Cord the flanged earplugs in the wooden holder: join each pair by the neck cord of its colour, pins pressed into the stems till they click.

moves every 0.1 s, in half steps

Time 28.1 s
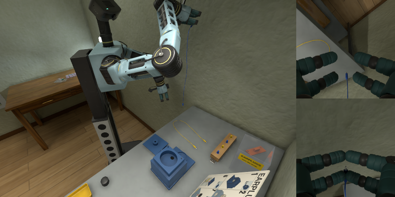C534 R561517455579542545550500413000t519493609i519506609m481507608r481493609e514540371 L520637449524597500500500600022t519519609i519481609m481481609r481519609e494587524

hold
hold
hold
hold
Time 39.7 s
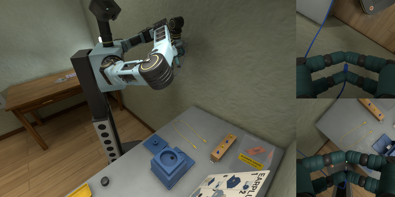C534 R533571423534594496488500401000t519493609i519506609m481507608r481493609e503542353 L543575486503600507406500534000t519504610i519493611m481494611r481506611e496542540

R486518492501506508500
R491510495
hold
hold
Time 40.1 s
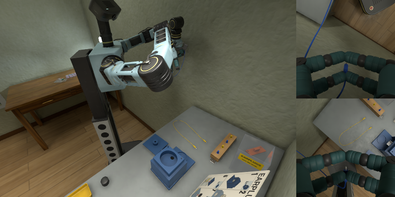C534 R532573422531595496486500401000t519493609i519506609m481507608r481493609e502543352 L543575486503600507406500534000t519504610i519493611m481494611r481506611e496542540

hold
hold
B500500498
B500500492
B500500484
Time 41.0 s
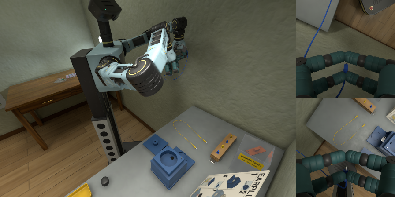C534 R529573411530595493476500403000t519493609i519506609m481507608r481493609e492543345 L546575474503600507410500544000t519504610i519493611m481494611r481506611e505542532

B502499448
B502500442
B502500436
B502500432
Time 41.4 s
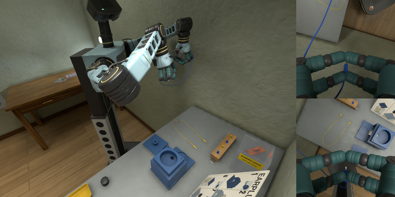C534 R521573394528595488460500409000t519493609i519506609m481507608r481493609e473543335 L548575452504600506419500559000t519504610i519493611m481494611r481506611e518542517

B502499428
B502499424
B502500421
B502500420
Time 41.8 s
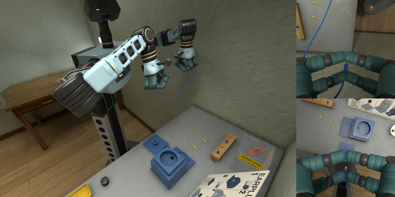C534 R505573374525595482440500420000t519493609i519506609m481507609r481493609e445543328 L546575424506600505435500576000t519504610i519493611m481494611r481506611e531542494

B502499419
B503499418
B503500418
B502500419
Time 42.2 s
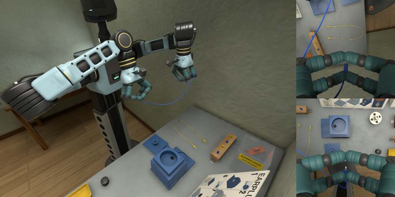C534 R484573356520595476422500438000t519493609i519506609m481507609r481493609e414543327 L536575395507600503456500590000t519504610i519493611m481494611r481506611e539542466

B502499422
B502499424
B502499427
B502500432
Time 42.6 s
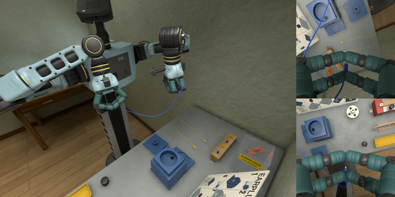C534 R460573345513595472409500458000t519493609i519506609m481507609r481493609e386543333 L520575371507600502478500598000t519504610i519493611m481494611r481506611e540542440

B502500437
B502500442
B501500447
B501500454
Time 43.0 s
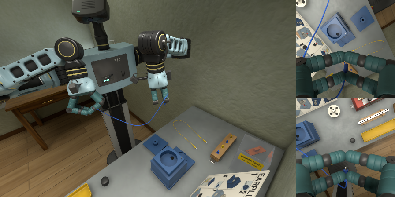C534 R441573341508595470403500475000t519493609i519506609m481507609r481493609e365543342 L504575355508600500496500600000t519504610i519493611m481494611r481506611e536542419

B501499461
B501499468
B501500475
B501500483
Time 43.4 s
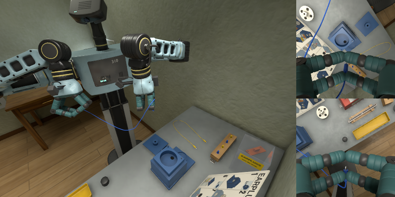C534 R429573340505595469401500485000t519493609i519506609m481507609r481493609e355543349 L494575348508600500506500600000t519504610i519493611m481494611r481506611e532542408

B500500491
hold
hold
hold
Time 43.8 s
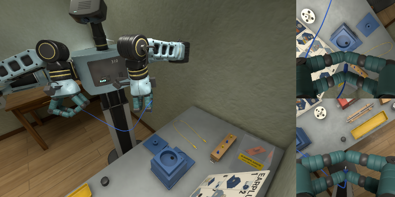C534 R428573340504595469401500487000t519493609i519506609m481507609r481493609e353543350 L493575347508600499508500600000t519504610i519493611m481494611r481506611e532542406

hold
hold
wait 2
R500506503e501508498 L502506504e498508499
R500520503e501522498 L502520504e498522499
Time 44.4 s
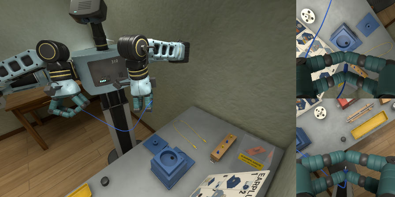C534 R428573340504595469401500487000t519493609i519506609m481507609r481493609e353543350 L493575347508600499508500600000t519504610i519493611m481494611r481506611e532543407

R500536503e501538498 L500538503e498538499
R500552503e500550500 L500554503e500552500
R500564503e500560500 L500564503e500560500
R500566503e500562500 L500564503e500564500
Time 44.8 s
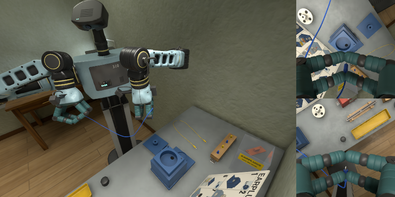C534 R428582340504595469401500487000t519493609i519506609m481507609r481493609e353550350 L493584347507600499508500600000t519504610i519493611m481494611r481506611e532550407

R502564504e501564498 L500562503e498564499
R502562504e501562498 L500560503e498562499
R500560503e501562498 L500560503e498562499
R500558503e501560498 L500558503e498560499
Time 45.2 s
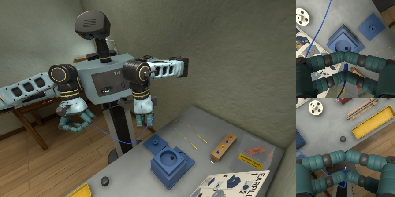C534 R428592340504595469401500487000t519493609i519506609m481507609r481493609e353560350 L493594347507600499508500600000t519504610i519493611m481494611r481506611e532560407

R500556503e501560498 L500558503e498560499
R500556503e501560498 L500558503e498560499
R500552503e503558500 L500552503e498556499
R500542503e503550500 L500540503e496548499
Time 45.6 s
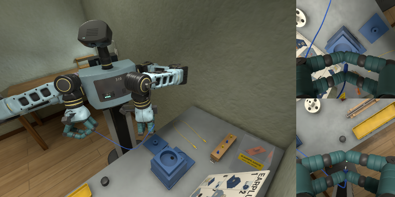C534 R428601340504595469401500487000t519493609i519506609m481507609r481493609e353570350 L493603347507600499508500600000t519504610i519493611m481494611r481506611e532569407

Re503532500 L500524503
hold
L501504506
hold
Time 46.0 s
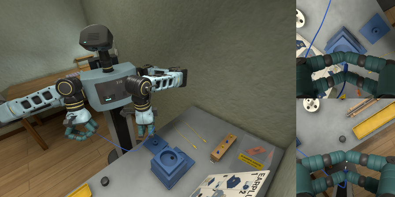C534 R428603340504595469401500487000t519493609i519506609m481507609r481493609e353573350 L493605347508600499508500600000t519504610i519493611m481494611r481506611e531573407

hold
hold
R500500503
hold
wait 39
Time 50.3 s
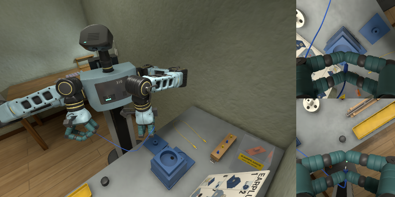C534 R428604340504595469401500487000t519493609i519506609m481507609r481493609e353573350 L493606347507600499508500600000t519504610i519493611m481494611r481506611e532573407

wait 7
R511498509 L512498504e507492508
R521496515 L526496506e515482517
R538492523 L548494511e525470530
R553490530e554474484 L566492514e531462541
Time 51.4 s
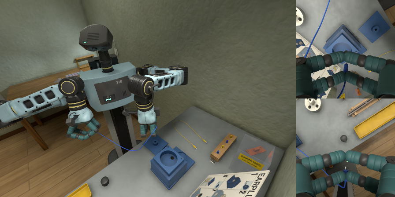C534 R431603341504595469401500487000t519493609i519506609m481507609r481493609e356572349 L496605347508600499508500600000t519504610i519493611m481494611r481506611e534571409

R569486535e569460484 L586492518e538466549
R581484542e583454487 L600490522e543480552
R590484547e590444493 L610488522e544494551
R594484550e595444500 L615488523e542504550
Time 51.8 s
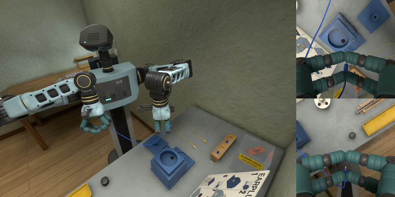C534 R443601347504595469401500487000t519493609i519506609m481507609r481493609e368565347 L511604350507600499508500600000t519504610i519493611m481494611r481506611e540567417

R594484550e599450505 L618488523e539506547
R594482550 L616490525e534506543
R594482550 L615490523
R594484550 L615488523
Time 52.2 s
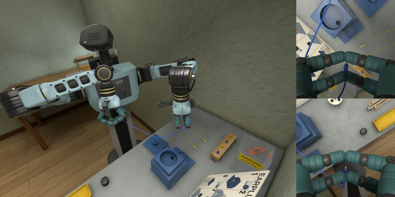C534 R458598355503595469401499487000t519493609i519506609m481507609r481493609e385558348 L530602354507600499508500600000t519504610i519493611m481494611r481506611e547568425

R594486550 L615488523501502498500
R595488548 L615490523
R593494547 L613496522
R593504547 L613504522
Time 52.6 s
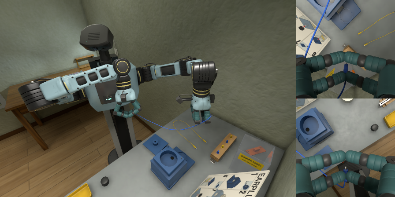C534 R473596362503595469401499487000t519493609i519506609m481507609r481493609e401555352 L549601357507600500509500600000t519504610i519493611m481494611r481506611e550569430

R590520544500500497500 L612516521e511508519
R585536541 L607530517
R575554535 L595552513
R564570526 L582572507
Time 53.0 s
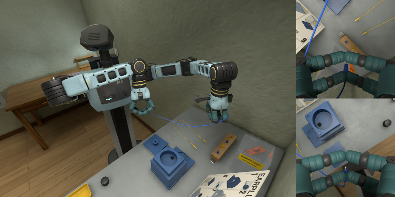C534 R488601369503595469401499487000t519493609i519506609m481507609r481493609e415556357 L566605360506600500509500600000t519504610i519493611m481494611r481506611e552571433

R551584520501500498500 L562590503498502499500
R538594513 L547602499
R529600508 L532610498
R523600506 L525610497
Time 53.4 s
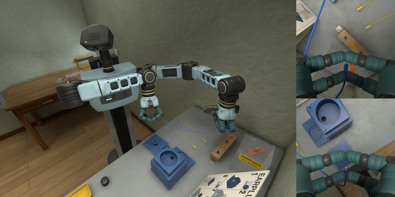C534 R496616372503595470401499488000t519493609i519506609m481507609r481493609e423562359 L576621360506600500510500600000t519504610i519493611m481494611r481506611e554578434

R520592504500500497500 L517602498
R516580503 L510590500
R512564504e518540499 L504570501
R507546503 L499552502
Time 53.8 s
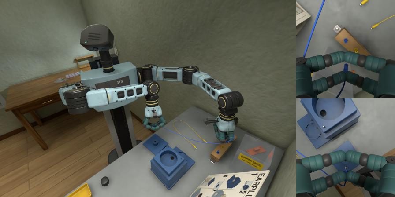C534 R499629372503595469401499488000t519493609i519506609m481507609r481493609e427568359 L579636359507600500510500600000t519504610i519493611m481494611r481506611e554584434

R503528503 L497530500
hold
L496504502
L496500502
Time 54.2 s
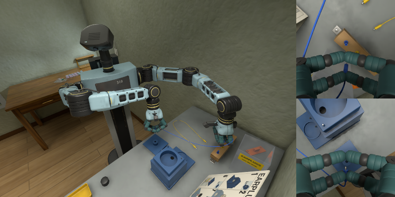C534 R500633372504595470401500488000t519493609i519506609m481507609r481493609e428571359 L579640359507600499510500600000t519504610i519493611m481494611r481506611e555585434

hold
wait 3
R496498499 L494496501
R494498498 L493496499
hold
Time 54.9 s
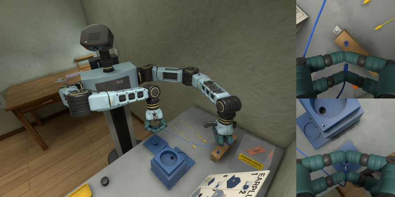C534 R500633372504595469401500488000t519493609i519506609m481507609r481493609e428571359 L578640359507600499510500600000t519504610i519493611m481494611r481506611e555586434

hold
hold
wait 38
L492522504494500498500
L486548504487498494500
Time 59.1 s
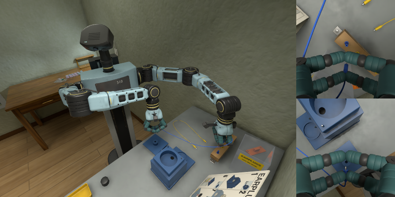C534 R500633372504595469401500488000t519493609i519506609m481507609r481493609e427571359 L578641359507600498510501600000t519504610i519493611m481494611r481506611e555586435

L484568507484500495500
L485572506485500496500
L489564507
L492552504e501516506
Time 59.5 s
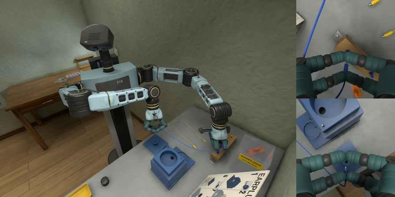C534 R500633372504595469401500488000t519493609i519506609m481507609r481493609e427571359 L576652360510599491510508599000t519504610i519493611m481494611r481506611e556590440

L496532502e499506502
hold
hold
hold
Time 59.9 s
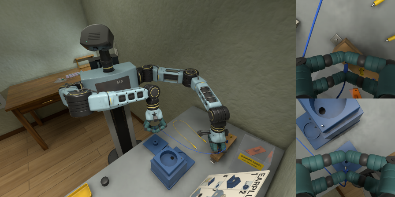C534 R500633372504595469401500488000t519493609i519506609m481507609r481493609e427571359 L576656360510599490510509599000t519504610i519493611m481494611r481506611e557591440

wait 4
L496498502
L496500502
L496502502
L497504500
L497504500498500499500
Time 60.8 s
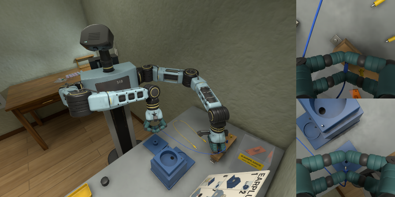C534 R500633372504595469401500488000t519493609i519506609m481507609r481493609e427571359 L576657360510599490510509599000t519504610i519493611m481494611r481506611e557591440

L497506500
L497506503
L497506503
L499506502
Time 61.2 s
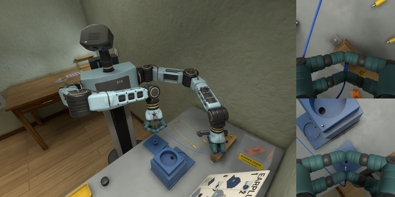C534 R499633372504595469401500488000t519493609i519506609m481507609r481493609e427571359 L576658360510599490510509599000t519504610i519493611m481494610r481506610e557591440

L499508502
L499508502
L499510502
L499510502
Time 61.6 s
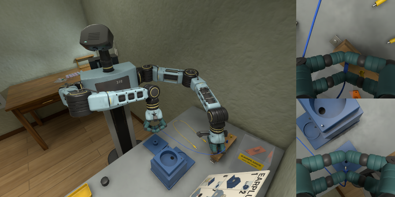C534 R499633372504595469401500488000t519493609i519506609m481507609r481493609e427571359 L576658360511599489510510599000t519504610i519493611m481494610r481506610e557592440

L499510502
L497510500
hold
hold
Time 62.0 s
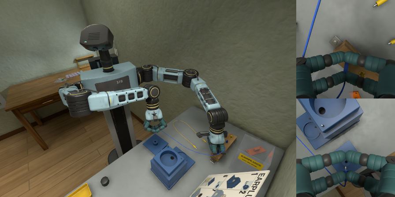C534 R499633372504595469401500488000t519493609i519506609m481507609r481493609e427571359 L576659360511599489510510599000t519504610i519493611m481494610r481506610e556592440

hold
L499506502
hold
hold
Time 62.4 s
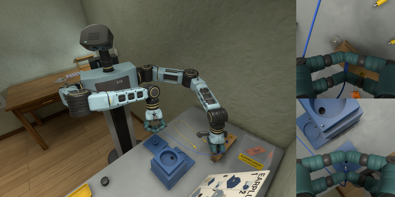C534 R499633372504595469401500488000t519493609i519506609m481507609r481493609e427571359 L576659360511599489510510599000t519504610i519493611m481494610r481506610e556592440

hold
hold
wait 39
R497500500502506501500 Lt500496497i500506495m500506497r500495497
R496500502502510501500 L499504502t500503498i500500497m500500498r500501498
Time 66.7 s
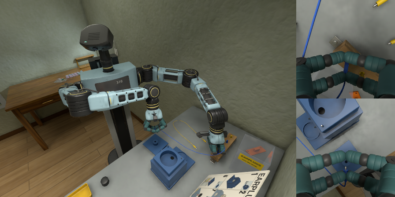C534 R499633372503595470401500489000t519493609i519506609m481507609r481493609e427571359 L576659360511599489510510599000t519504610i519493611m481494610r481506610e556592440

R494500501504518501500 L499500502t500510499i500492498m500491499r500509499
R494500501506526499500 L499498502t500511499i500488499m500487500r500513500
R492500501508534499500 Lt500512500m500487500r500513500
R487502503511542499500 Li500493500m500492500r500508500
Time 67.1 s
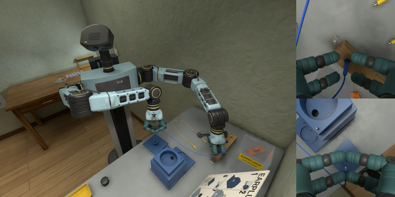C534 R499633372499596473400500504000t519493609i519506609m481507609r481493609e428571359 L576660360510599490510509599017t519516609i519483610m481482609r481518609e556592440

R487502503511546499500 Lm500497500r500503500
R489502504513548497500 L496494502
R490500502513548497500 L497484500
R489500504513548497500 L496468502
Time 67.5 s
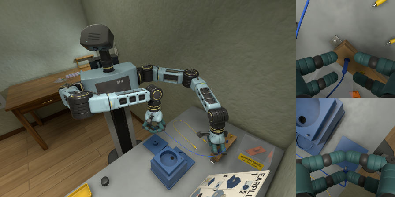C534 R497634372494598481405500530000t519493609i519506609m481507609r481493609e428573359 L576658360510599490510509599022t519519609i519481609m481481609r481519609e557592440

R489500504511548496500 L489448501502500501500
R488502506511546496500 L478430502501500506500
R489502507511548493500 L458420505502500517500
R491502505511548493500 L440420508505500529500
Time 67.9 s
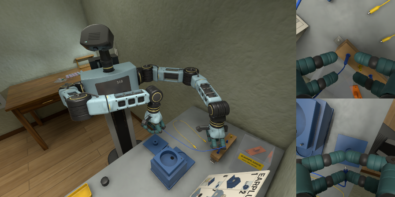C534 R496634373493599489416500554000t519493609i519506609m481507609r481493609e427574357 L572648360505599490509509599022t519519609i519481609m481481609r481519609e557589441

R491500505509548492500 L429428512507500539500
R492500507509548492500 L425438517508500545500
R492502507509548492500e492504491 L425448519508500548500e500490497
R494502508510548490500e484506487 L428454522508500550500
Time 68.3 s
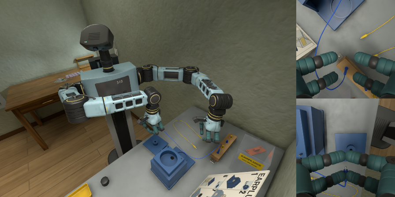C534 R495634374495600495433500575000t519493609i519506609m481507609r481493609e425575356 L560638362482598493507508599022t519519609i519481609m481481609r481519609e557587442

R492502509509548489500e483506486 L430460523508502550500
R492500509509548489500 L433464523508502550500
R494500508506546489500 L433466523507502549500
R494500508506546489500 L433468523508500550500
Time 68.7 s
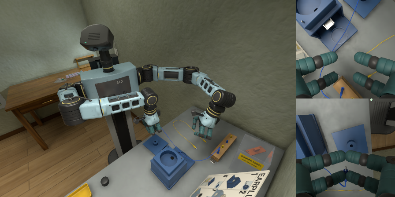C534 R495635376500600500455500589000t519493609i519506609m481507609r481493609e421575353 L549632366457590497506506600022t519519609i519481609m481481609r481519609e557587442

R494502508504548488500 L433468523508500550500
R495502509504548488500 L434468524508500550500
R495502509504548488500 L434468524507500549500
R495500509504546488500 L433468526507502549500
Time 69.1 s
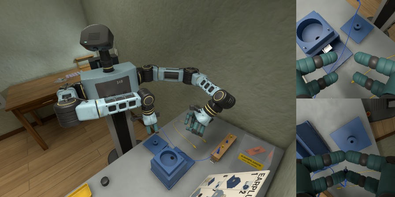C534 R494635377507600501481500598000t519493609i519506609m481507609r481493609e418575351 L538627369435576501505503600022t519519609i519481609m481481609r481519609e558589444

R497500507502542488500 L430466526507502549500
R497500507500536490500 L426466528508502550500
R498500506501530493500 L415466529508500548500
R499500504501522496500 L406470530508500545500e504514524
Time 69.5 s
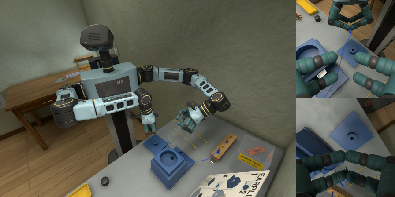C534 R494635378512599500501500600000t519493609i519506609m481507609r481493609e416574350 L526621374418557503505501600022t519519609i519481609m481481609r481519609e558592447

R497498503501514496500 L403484527505500532500
L410498522
R497498500 L423510515
L441514509
